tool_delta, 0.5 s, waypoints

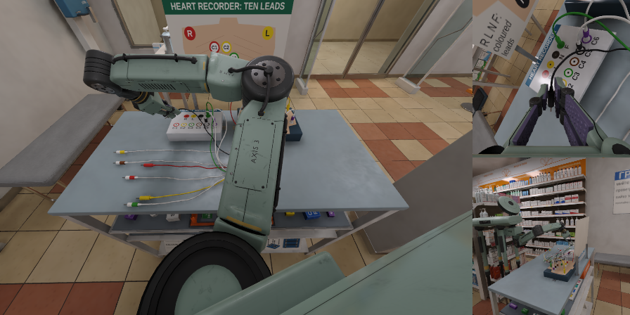R -241 341 518, 23 78 58, 48 43 -77, 11. Base. Camera 1344, 0 76 64, 100 0 0

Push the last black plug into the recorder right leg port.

R544496512529542452489 B500500500
